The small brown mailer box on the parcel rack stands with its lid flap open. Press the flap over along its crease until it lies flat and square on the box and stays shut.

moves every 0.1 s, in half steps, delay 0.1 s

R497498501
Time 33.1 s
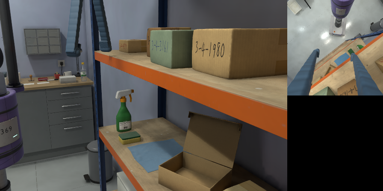C515 R452522486500600500536500593190e353393527

R496498498498490499500
R494500495496476498500
R492502494496468498500
R491502491496466498500
R491504491495466497500
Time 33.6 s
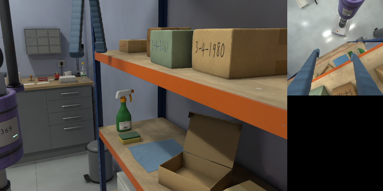C515 R451523485502600497515502599190e351392527

R493506492493468497500
R493508492493468497500
R495512488490468497500
R499524484487470496500
R503536484482474491500
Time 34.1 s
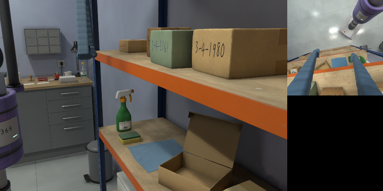C515 R450528481506599490484511598190e346391530

R515554483481484484500
R529570481481498475500
R542582483484502470500
R549586491489500468500
R555584498493494468500
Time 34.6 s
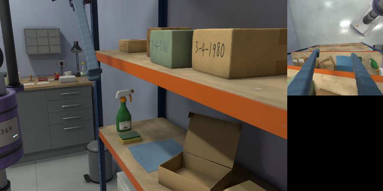C515 R459548477527593476482529594190e344390532

R558580504496490467500
R551566509499490470500
R536542513502490479500
R526526510503492484500
R523522507503496486500
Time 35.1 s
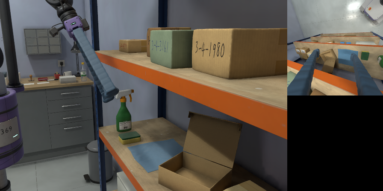C515 R471564479548585478481534592190e353393528

R524526510503494488500
R531528513504492487500
R548536521510492480500
R561544530515490474500
R567546535518488471500
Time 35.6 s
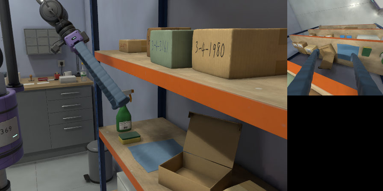C515 R482573483562577488480531593190e366398519

R567540537523490471500
R562530537525490472500
R559524538526490475500
R558522537527492476500
R558520537527490476500
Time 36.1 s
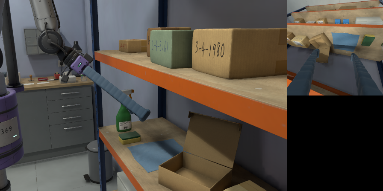C515 R499582493578562508478515596190e387414502

R556516536528490474500
R552514534528488474500
R550510533526488475500
R550510535524486474500
R548510534522486473500
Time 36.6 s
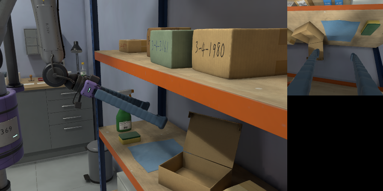C515 R516587504587537531468497595190e405438484

R541508529519488476500
R526504519511492481500
R512500512506494487500
R504498506503498493500
hold
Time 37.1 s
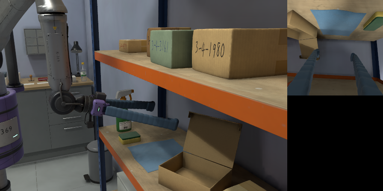C515 R521589508589525539462493592190e415455475

hold
hold
hold
hold
R496494503
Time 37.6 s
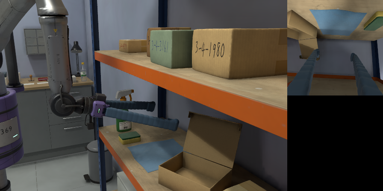C515 R521589508589524538462493592190e415455475

hold
hold
hold
R500496504
R506496519
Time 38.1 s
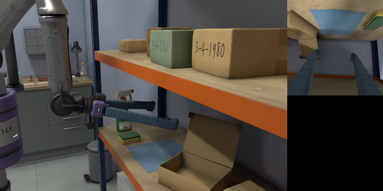C515 R521588508589524538462493592190e415455476

R517496537
R531498555
R540500568
R548500570
R555500565
